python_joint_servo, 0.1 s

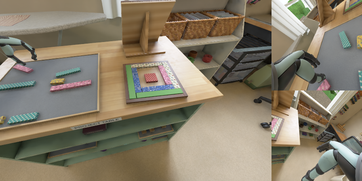R joints 152 114 -70 133 -137 149 -157, 405 -334 985, -1 10 -99, 82 -56 -6, 81, tips 13 -10 103, 18 89 104, 3 90 105. L joints 99 86 -58 60 134 -80 -8, 703 456 844, 2 -2 -100, -88 47 -3, 30, tips 13 -18 105, 18 -60 106, 3 -61 105. Torso joints 37. Base. Camera 323 0 1094, 64 0 -77, 0 -100 0
right.servo_j([2.655, 1.998, -1.225, 2.326, -2.395, 2.608, -2.747])
right.gripper.move(0.081)
right.move_thumb(0.013, -0.010, 0.103)
right.move_index(0.018, 0.089, 0.104)
right.move_middle(0.003, 0.090, 0.105)
left.servo_j([1.725, 1.496, -1.011, 1.045, 2.340, -1.397, -0.135])
left.gripper.move(0.030)
left.move_thumb(0.013, -0.018, 0.105)
left.move_index(0.018, -0.060, 0.106)
left.move_middle(0.003, -0.061, 0.105)
torso.move(0.037)
base.move(0.000, 0.000, 0.000)

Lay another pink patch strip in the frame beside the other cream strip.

right.servo_j([2.655, 1.998, -1.224, 2.325, -2.396, 2.610, -2.748])
left.servo_j([1.730, 1.465, -1.003, 0.889, 2.324, -1.436, -0.180])
left.move_thumb(0.013, -0.017, 0.105)
left.move_middle(0.003, -0.060, 0.105)
